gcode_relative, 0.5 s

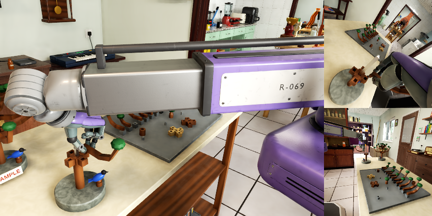R 446 457 177, 5 -8 -100, 38 -92 9, 7, tips 15 37 121, 24 59 122, 6 58 122, -8 29 64, -17 31 56. Base. Camera -75 624 531, 72 -55 -42, -59 -81 5

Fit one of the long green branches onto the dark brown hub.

G91 G1 X2.4 Y5.0 Z-5.9 A0.1 B0.1 C-1.4 S0.0
